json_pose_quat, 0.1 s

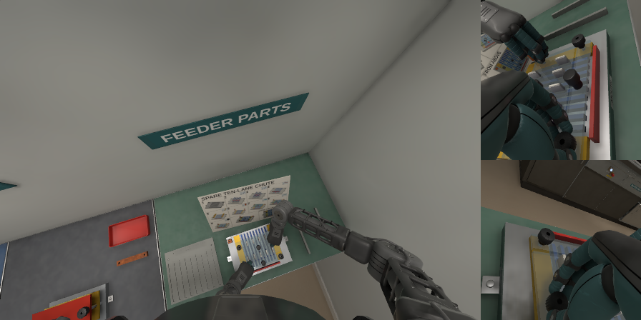R 165 -171 59, -1 0 -100, -97 24 1, 17, tips 14 30 124, 24 61 125, 7 62 125, -10 40 59. L 16 -23 60, 1 1 -100, -73 68 0, 16, tips 15 -30 124, 24 -61 125, 6 -61 125, -10 -40 59. Base. Head 0 69. Camera 216 0 992, 36 0 -93, 0 -100 0
{"right": {"position": [0.165, -0.171, 0.059], "rotation": [0.003, 0.617, -0.787, -0.001], "gripper": 0.017, "thumb": [0.014, 0.030, 0.124], "index": [0.024, 0.061, 0.125], "middle": [0.007, 0.062, 0.125], "ring": [-0.010, 0.040, 0.059]}, "left": {"position": [0.016, -0.023, 0.060], "rotation": [0.005, -0.398, 0.917, 0.000], "gripper": 0.016, "thumb": [0.015, -0.030, 0.124], "index": [0.024, -0.061, 0.125], "middle": [0.006, -0.061, 0.125], "ring": [-0.010, -0.040, 0.059]}, "base": [0.000, 0.000, 0.000], "head": [0.000, 1.201]}

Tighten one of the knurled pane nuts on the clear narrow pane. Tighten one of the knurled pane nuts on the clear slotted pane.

{"right": {"position": [0.166, -0.171, 0.059], "rotation": [-0.003, 0.448, -0.894, -0.002], "gripper": 0.002, "thumb": [0.016, 0.040, 0.121], "index": [0.023, 0.056, 0.123], "middle": [0.006, 0.056, 0.123], "ring": [-0.010, 0.041, 0.057]}, "left": {"position": [0.016, -0.023, 0.061], "rotation": [0.001, -0.207, 0.978, 0.001], "gripper": 0.001, "thumb": [0.015, -0.040, 0.121], "index": [0.023, -0.056, 0.123], "middle": [0.006, -0.055, 0.122], "ring": [-0.010, -0.041, 0.057]}, "head": [0.002, 1.198]}
